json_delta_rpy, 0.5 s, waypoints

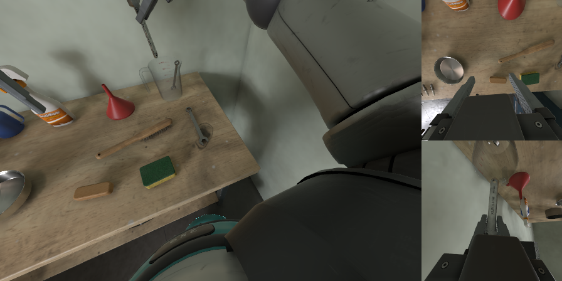R 668 -50 287, 44 59 -67, -80 60 1, 23. L 410 261 234, 0 0 -100, 0 -100 0, 80. Camera 76 -27 434, 51 -21 -83, -39 -92 0

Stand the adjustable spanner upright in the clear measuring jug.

{"right": {"position": {"x": 6.8, "y": 1.9, "z": -98.9}, "rotation": {"roll": 0.9, "pitch": -1.6, "yaw": 1.6}, "grip": 0.00}, "left": {"position": {"x": -0.7, "y": 0.0, "z": 0.2}}}
